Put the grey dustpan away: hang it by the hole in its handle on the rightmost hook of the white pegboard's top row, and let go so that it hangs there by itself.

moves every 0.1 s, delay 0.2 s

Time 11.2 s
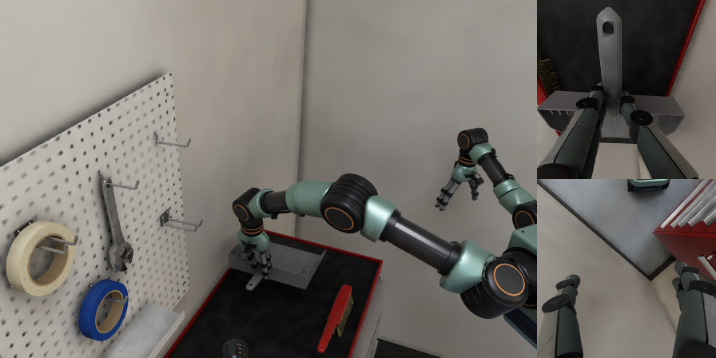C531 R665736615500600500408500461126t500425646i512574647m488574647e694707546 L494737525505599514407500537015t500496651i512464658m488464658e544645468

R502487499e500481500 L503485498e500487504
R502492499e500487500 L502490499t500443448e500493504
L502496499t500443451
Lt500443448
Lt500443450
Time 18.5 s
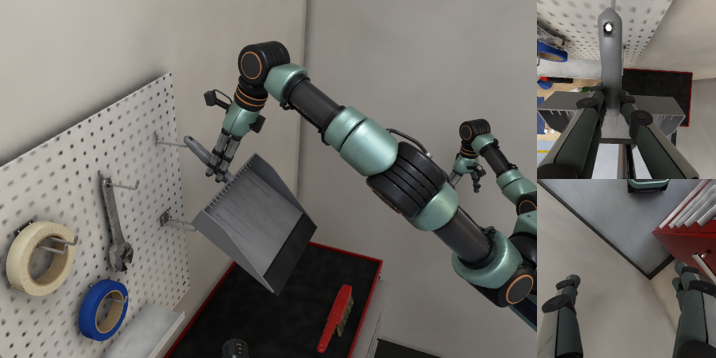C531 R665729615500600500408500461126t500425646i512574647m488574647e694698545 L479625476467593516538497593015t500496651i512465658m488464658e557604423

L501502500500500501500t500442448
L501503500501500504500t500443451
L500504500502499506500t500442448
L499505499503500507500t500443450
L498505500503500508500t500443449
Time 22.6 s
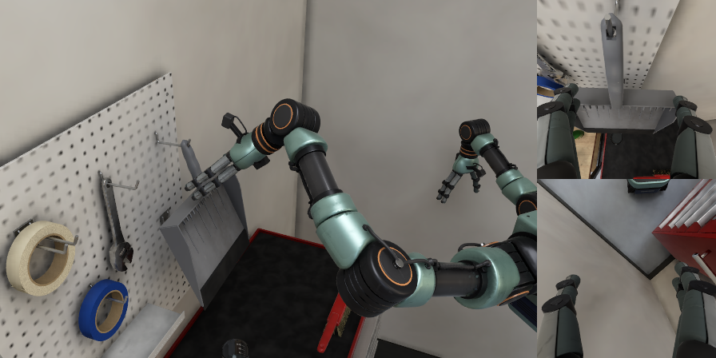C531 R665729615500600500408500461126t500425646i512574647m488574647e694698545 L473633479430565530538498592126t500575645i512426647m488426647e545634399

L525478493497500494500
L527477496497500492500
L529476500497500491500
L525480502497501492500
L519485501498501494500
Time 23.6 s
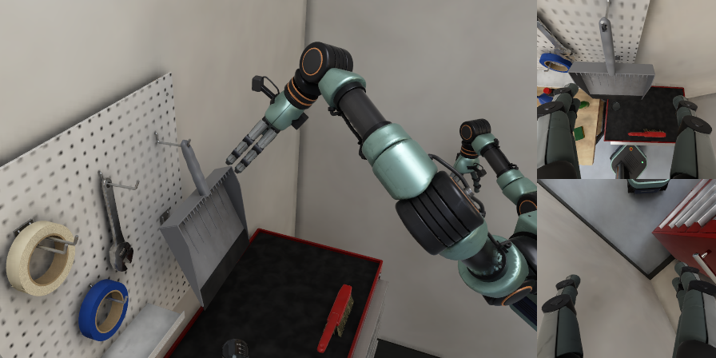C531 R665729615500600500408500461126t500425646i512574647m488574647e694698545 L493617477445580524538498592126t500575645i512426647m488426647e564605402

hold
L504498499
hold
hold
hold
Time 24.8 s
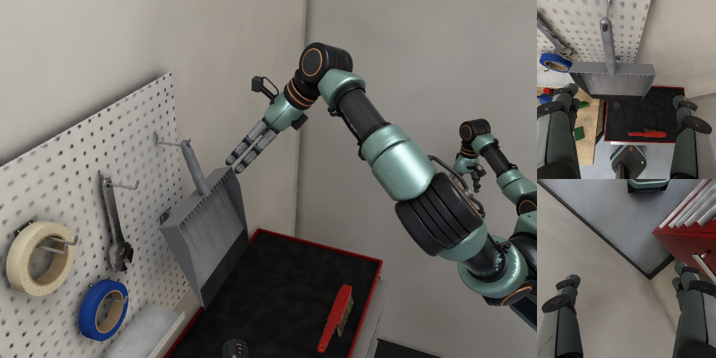C531 R665729614500600500408500461126t500425646i512574647m488574647e694698545 L493617476445580525538498592126t500575645i512426647m488426647e564605401

done
